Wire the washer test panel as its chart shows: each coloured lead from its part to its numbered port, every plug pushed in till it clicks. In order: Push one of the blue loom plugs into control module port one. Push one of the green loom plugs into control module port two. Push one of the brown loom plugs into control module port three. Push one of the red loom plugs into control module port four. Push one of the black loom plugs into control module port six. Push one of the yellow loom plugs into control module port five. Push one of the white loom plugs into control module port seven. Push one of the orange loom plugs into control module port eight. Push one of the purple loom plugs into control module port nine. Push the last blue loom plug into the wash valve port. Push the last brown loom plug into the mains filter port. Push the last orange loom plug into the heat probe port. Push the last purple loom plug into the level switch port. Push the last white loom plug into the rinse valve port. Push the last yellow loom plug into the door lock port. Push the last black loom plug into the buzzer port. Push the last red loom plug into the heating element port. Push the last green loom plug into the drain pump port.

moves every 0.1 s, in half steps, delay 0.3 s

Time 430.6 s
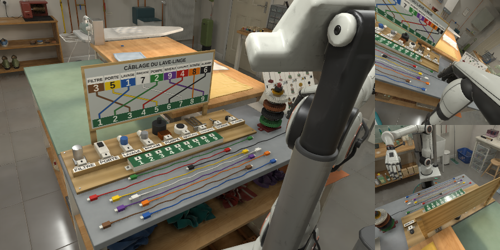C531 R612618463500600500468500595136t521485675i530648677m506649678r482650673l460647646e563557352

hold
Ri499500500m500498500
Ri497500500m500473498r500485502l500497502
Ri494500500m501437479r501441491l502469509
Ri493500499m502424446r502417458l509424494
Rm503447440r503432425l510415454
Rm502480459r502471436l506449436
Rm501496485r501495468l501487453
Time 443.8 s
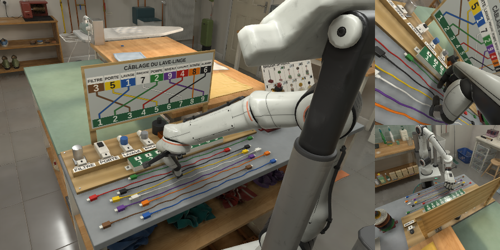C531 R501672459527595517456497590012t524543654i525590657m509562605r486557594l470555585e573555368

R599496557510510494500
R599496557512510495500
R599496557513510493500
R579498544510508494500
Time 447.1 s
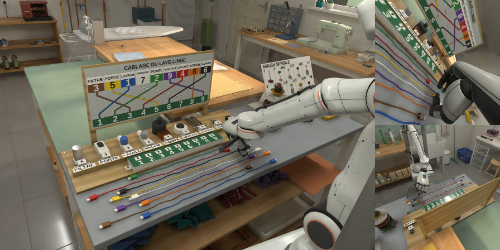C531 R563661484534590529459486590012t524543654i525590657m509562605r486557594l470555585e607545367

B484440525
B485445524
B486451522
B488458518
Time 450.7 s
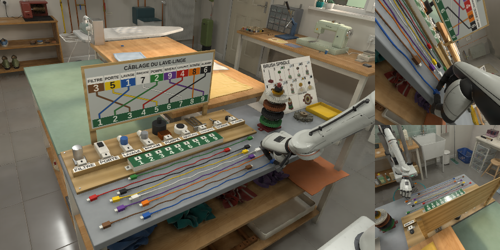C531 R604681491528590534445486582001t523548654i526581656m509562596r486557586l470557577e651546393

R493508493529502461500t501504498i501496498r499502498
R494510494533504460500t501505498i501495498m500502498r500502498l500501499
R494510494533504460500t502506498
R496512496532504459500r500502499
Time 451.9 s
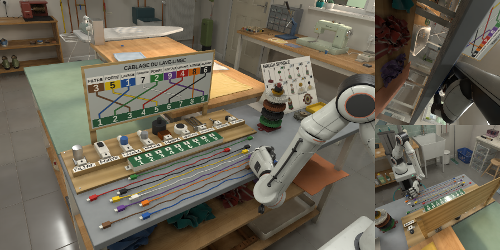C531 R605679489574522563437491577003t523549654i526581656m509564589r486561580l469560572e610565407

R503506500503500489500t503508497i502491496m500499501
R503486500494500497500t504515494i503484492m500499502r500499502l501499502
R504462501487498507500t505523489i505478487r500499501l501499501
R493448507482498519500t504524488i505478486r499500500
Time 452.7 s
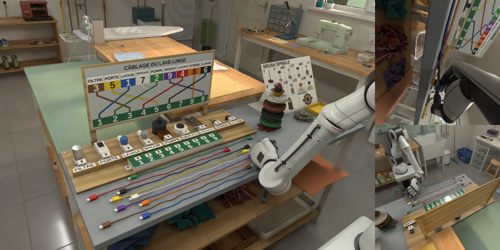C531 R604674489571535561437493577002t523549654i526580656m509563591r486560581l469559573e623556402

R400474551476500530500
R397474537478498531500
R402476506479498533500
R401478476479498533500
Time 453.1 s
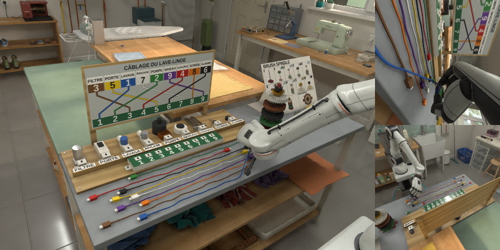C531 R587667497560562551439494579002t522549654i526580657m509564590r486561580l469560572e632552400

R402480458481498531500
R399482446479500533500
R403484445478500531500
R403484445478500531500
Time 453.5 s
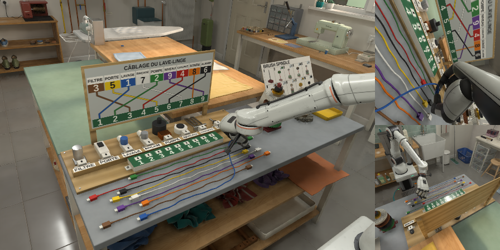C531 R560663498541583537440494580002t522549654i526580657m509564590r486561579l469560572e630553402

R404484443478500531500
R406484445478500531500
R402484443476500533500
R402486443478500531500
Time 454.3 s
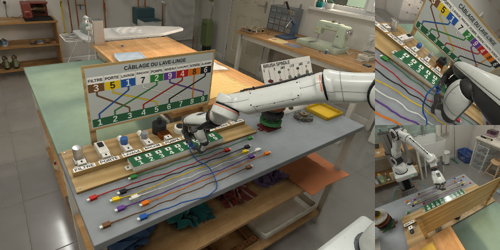C531 R513657473500600508444494583002t522549654i526580657m509564590r486561579l469560572e623555400

R419502483489500517500
R426510498493500513500
R431514511496500507500
R434516519
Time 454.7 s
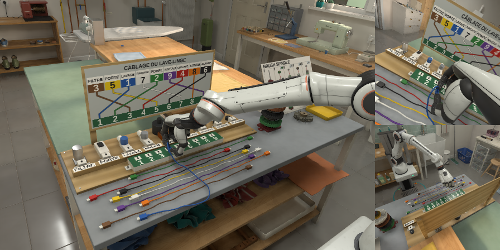C531 R493655464484599495445495583002t522549654i526580657m509564590r486561579l469560572e615560402

R434518522
R449516518
R477508509
hold
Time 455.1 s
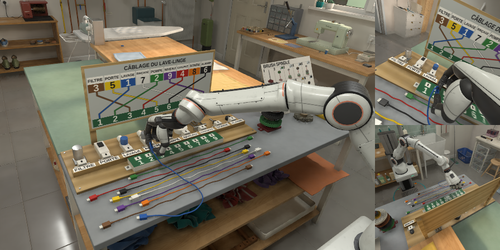C531 R475658467479597492445495583002t522549654i526580657m509564590r486561579l469560572e604569406

R504498499t505523488i504477485m500500499
Rt505519491i504481488m500500498r499501498l500500499
Rt504515494i502485491m500501497r499501497l500501498
Rt504511495i503488493r499501498
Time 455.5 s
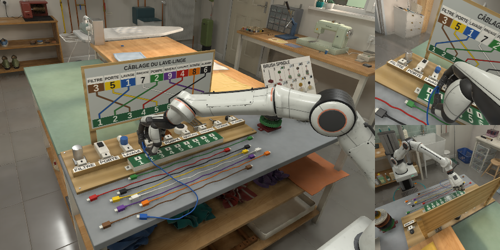C531 R469660469479597492445495584002t522549654i526580657m509564590r486561579l469560572e598576408

Rm499500500l501500500
R499502501499502501500t503512495m500499501r500500501l501499501
R487512507494506506500
R476522513490510510500
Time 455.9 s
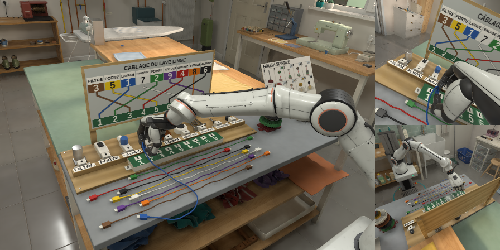C531 R469660469479597492445495584003t523549654i526580657m509565587r485562577l468561571e598576408

R472526515487512510500t502514495i501487493m500500501
R475524512489510511500t502513495i501488493
R486518509494506509500t503515494i503486492
R496512504t503518492i503483490l501500501
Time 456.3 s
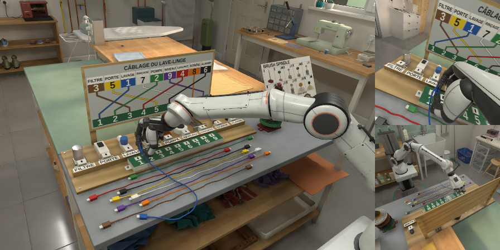C531 R466663470475596489449496586002t524549654i527580657m509564588r486561578l468560571e596579410

R500508503t503516493i503485491l501500500
R501508504t502512495i502488494
R503506503
R503508500i502488493
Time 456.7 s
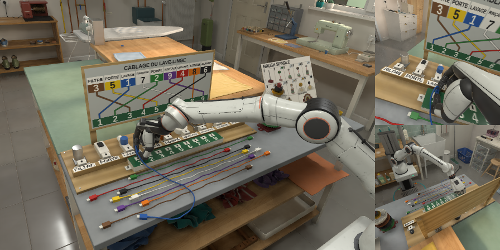C531 R461668472469594485454499589002t523549655i526580657m509564588r485561579l468560572e593584412

R503512497t503515494i503486492
R503516497t503518492i504483490l500500501
Rt503520491i504481489
Rt503522490i501479487
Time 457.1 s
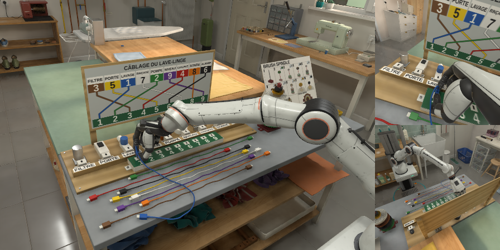C531 R461669472469594486454498589002t524548654i526580657m509564588r486561579l469560572e592585412

Rt504524488i498478486l501500500
Ri504476485
hold
hold
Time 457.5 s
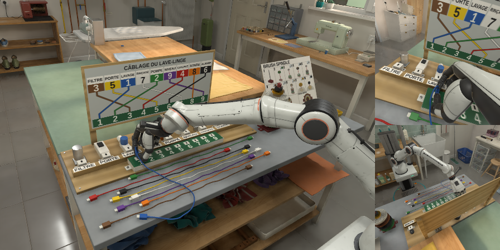C531 R461670472468594486454498589002t523549654i527580657m509564588r485561579l468560572e592585412

R507508498497496500500
R508506500496494501500
R508508500497506500500
R507508498499514499500
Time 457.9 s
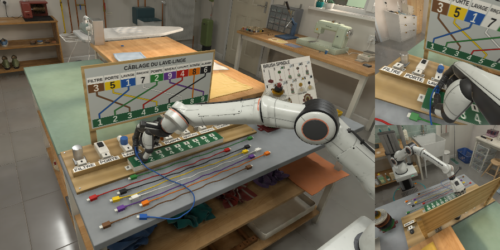C531 R461670472468594486453498588002t523549654i526580657m509564588r486561579l468560572e592585412

R506510497499504499500
R506510497499486499500
R507512498499478499500
R507512498499480499500
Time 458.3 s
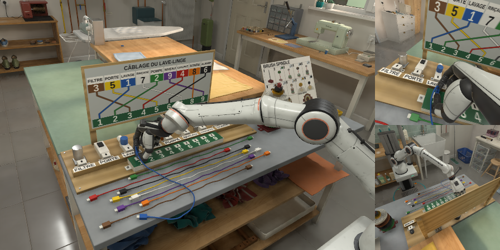C531 R461670472467593485456499590002t523549654i526580657m509564588r486561579l468560572e592585412

R506514497500492500500
R506516497500504500500
R507518496499510499500
R507520496499512499500
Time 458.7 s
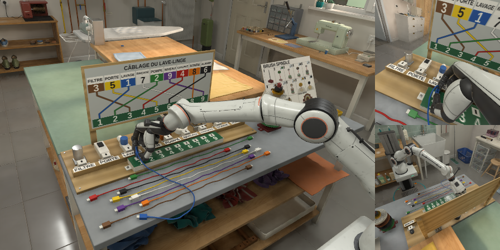C531 R461670473469593481445499583002t524549654i526580657m509564588r486561579l468560572e593586414

R506520497
hold
R506520497
hold
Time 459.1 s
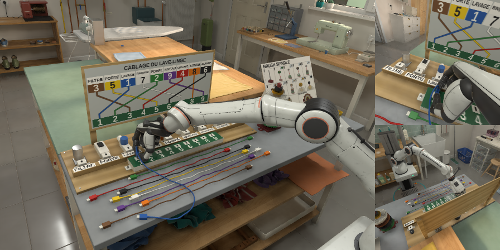C531 R461670473467593483450498587002t524549654i526580657m509564588r486561579l468560572e593585413

hold
R507514496500496497500
R507508496501490499500
R507512496
R507518496
R507522496
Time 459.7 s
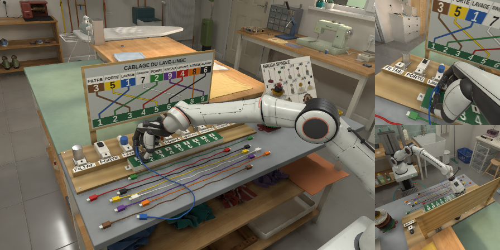C531 R461670473468593483449498586002t524549654i526580657m509564588r486561579l468560572e593585413

R507528496
R507534496
R507534496t502525487
Rt503525488
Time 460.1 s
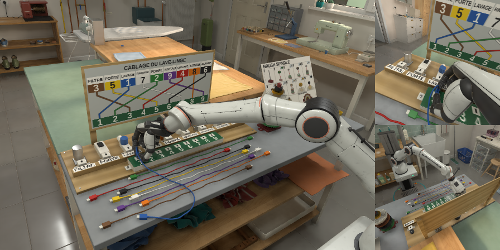C531 R461670473468593483447497585002t524549654i526580657m509564588r486561579l468560572e593585414

R506528494
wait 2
R504512499t501513495i502487494
R503500500t499500500i500499500
R503494500t500499500i500501500
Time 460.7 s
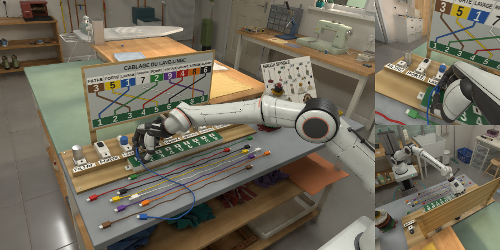C531 R461672473468593483447497585002t525549654i526580656m509564588r486561579l468560572e593585414

R503492500t501498500i500502500
R504490499t501498500i500502500
R503486497t500498499i499503499
R501482499t500494500i499508500m500498506r500498505l501498504
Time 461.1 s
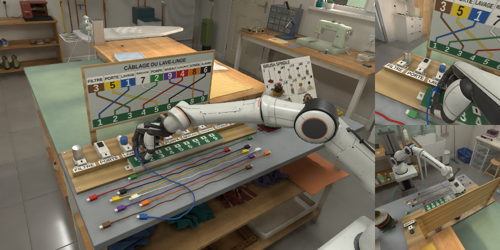C531 R461671473469593482447498585004t524547654i526580657m509564588r486561579l468560572e593586414

R503472500t500496500m500497510l500499505
R513444504501500499500t500499500m500498512r500497510l502496506
R526420511503500497500m500500509r500499506l501498506
R558440526507500493500m500501506r500500505l500500504
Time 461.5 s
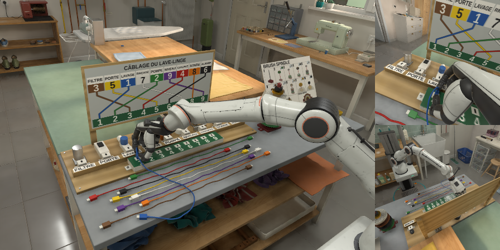C531 R461669473469593482447498585010t524544654i525586656m509563590r486561580l469559573e593585414

R590480540510500487500r500500503l500501504
R607504548511500486500m500500502r500500503l501499503
R608506549513500484500l501499503
R608506549511500483500r500499502
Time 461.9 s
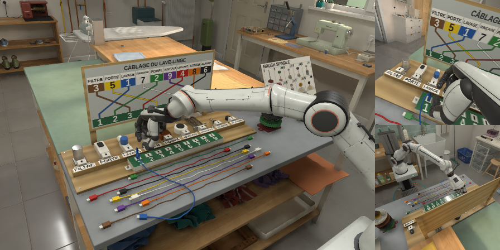C531 R467656476471595485447497585012t525542654i525590657m509562603r486558589l469556581e599578413

R608506549511502483500
R608506549513502484500r500499501
R611506549514500483500
R612508551512502481500
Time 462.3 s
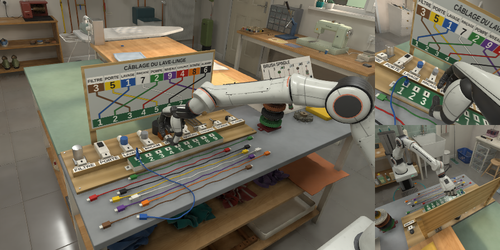C531 R491657487481598494447495584012t525542654i525590657m509562605r486558593l469556584e610568413

R607508548511502483500
R610508551514502483500
R608506549513502484500
R608506549513502484500
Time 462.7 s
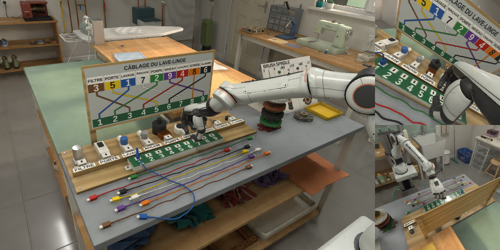C531 R515659498491600504447492584012t524542654i525590657m509562605r486557594l469556585e620561412

R610506551514502483500
R610506551514500483500
R608506549511502483500
R605508547513502484500
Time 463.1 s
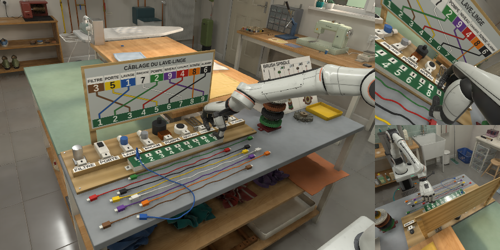C531 R539660510502599513447490584012t524542654i525590657m509562605r486557594l469556585e628556411

R602512547514502483500
R593520543514502483500
R583532538513502484500
R575544534514502486500
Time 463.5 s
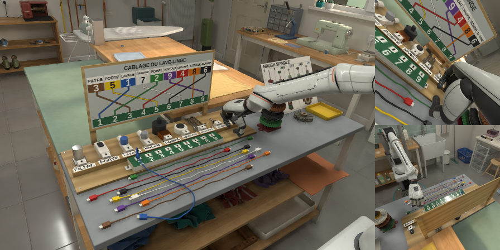C531 R563662521514597522446489584012t524542654i525590657m509562605r486557594l469556585e635554411

R565548530514502486500
R537528516508502491500
R513510504
hold
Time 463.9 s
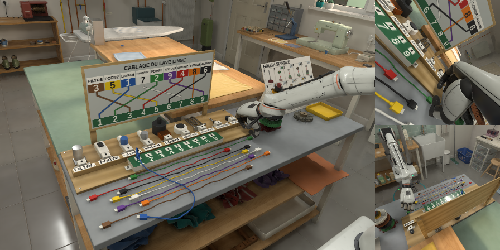C531 R581667529523593529446487583012t524542654i525590657m509562605r486557594l469556585e638554414

hold
hold
R500520500
R501538499500502500500
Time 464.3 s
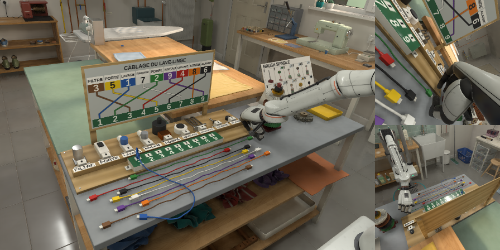C531 R588673533528590533446486583012t524542654i525590657m509562605r486557594l469556585e637555416

R506538494
R510520487
R515508476
R519502469
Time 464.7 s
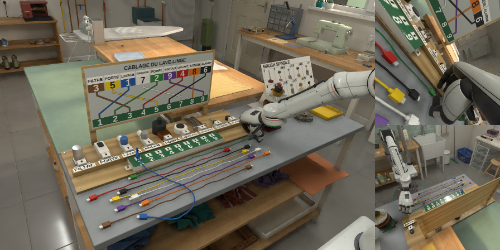C531 R588677533529590533447487583012t524542654i525590657m509562605r486557594l469556585e636557418

R517494474
R513490484
R507492493
hold
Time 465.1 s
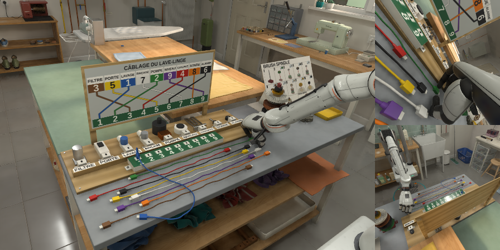C531 R590680529529590533447486583012t524542654i525591657m509562605r486557594l469556585e637556417

hold
hold
hold
hold
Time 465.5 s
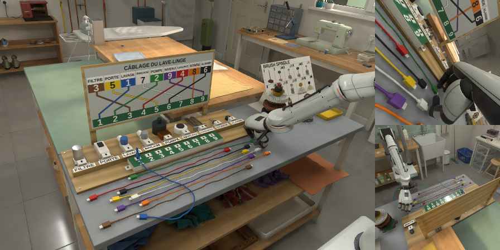C531 R592679526529590533447486583012t524542654i525591657m509562605r486557594l469556585e638554415

hold
R500496497
hold
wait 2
R497500503500512500500
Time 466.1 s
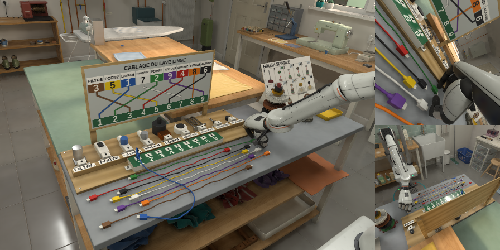C531 R592679526529590533447486584012t524542654i525591657m509562605r486557594l469556585e638554415

R493502507500522500500
R490504507501524499500
R493504507501522499500t500503501i500497500
R494504503500512500500t500505501i501495500
R497504500500504500500i500495500
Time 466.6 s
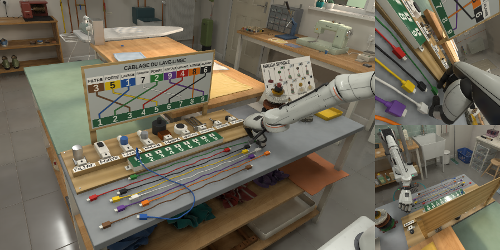C531 R591679527531590530454486588012t524542654i525591657m509562605r486557594l469556585e636556416

R501502499t500503500i500494500
Rt500502500i500495500
Rt500503500i501494500
Rt500499500i500499500
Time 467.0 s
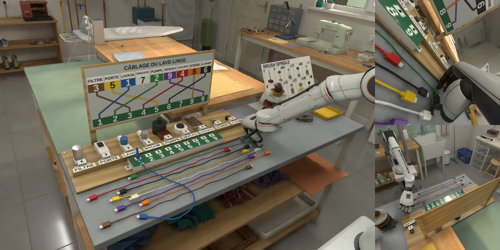C531 R590680528535590527463487592006t524547655i525586657m509562605r486557594l469556585e632558418

Rt501501499i501497498l501500499
Rt501504498i501495497m500500496r500500496l501500497
Rt501506497i501494496m500499495l501501496
Rm500500495r500500496l501501496
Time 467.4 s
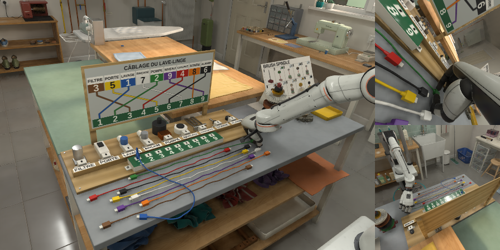C531 R590680528535590527463486592003t524548655i526582658m509562605r486557594l469556585e632558418

Rt501507497i501493497m500500495r500500496l501501496
Rt501505499i501496499m500500496r500501496
R500492497t500503500i500497500m500500496r500501496l500501497
R500466492500498500500t500503499m500500496r500501496l500501497
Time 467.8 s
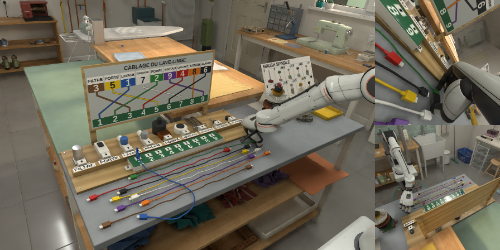C531 R590681528535590527463486592001t524549654i526581656m509561599r486557589l470557580e632558418

R500436480500496500500m500501497r500501497
R498408465497492500500i501496498r499502498l500500499
R498402451496490499500
R502420438496488499500t501504498m500501499l500500499
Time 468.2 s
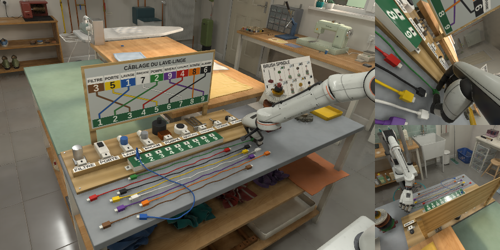C531 R590676527535590528462486592001t524549655i526581657m510562594r486558584l470558576e633557416

R509452425496488499500t501505498i501495497m500501498r500501498
R520490411496488499500m500501498l500501498
R530522401494488497500t501506498i501494497m500501498r500501498
R534546405494486497500t501507497r500501498
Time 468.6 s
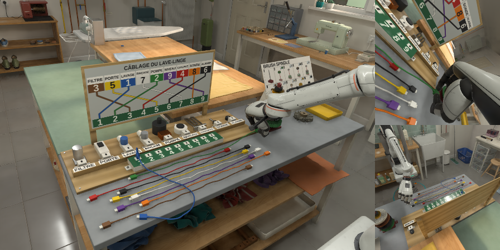C531 R589659517533590530456487589002t524549655i526581657m510563593r486559583l469558575e643549402

R537558416494486497500i501494497m500500499l501500499
R540572439494486497500m500500499
R538582461494486497500
R527574478494490497500
